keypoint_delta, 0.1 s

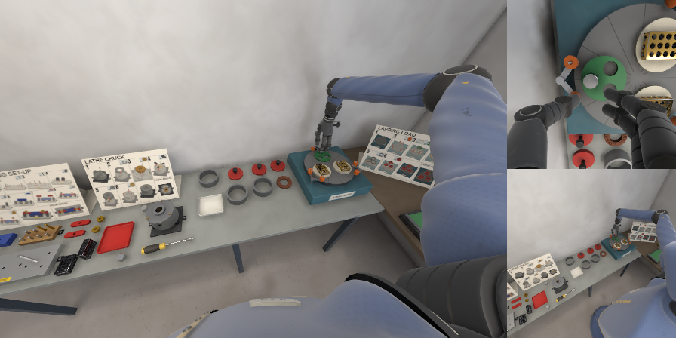R 417 675 847, 0 100 -1, 14 -1 -99, 38, tips 0 -31 176, 15 30 178, -15 30 178. Base. Head -12 46. Camera 855, 0 72 69, 100 0 0

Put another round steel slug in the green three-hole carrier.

R454485485505500497494500505t500501500i500500500m500499500 B500500500 E501500
